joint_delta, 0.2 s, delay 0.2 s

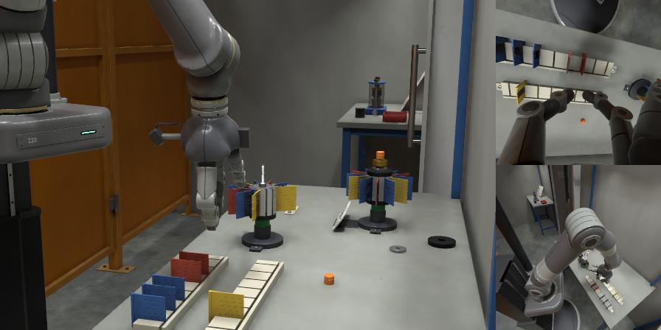R joints 13 28 27 124 -20 39 -112, 472 112 998, -6 11 -99, -51 85 13, 14, tips 0 -20 175, 30 123 158, 0 18 178, -30 125 157. Torso joints 871. Base. Camera 1180 -692 1296, -61 77 -20, 79 62 0

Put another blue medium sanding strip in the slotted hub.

R578537462494495467465501t500501500i500502498m500500500r500500500
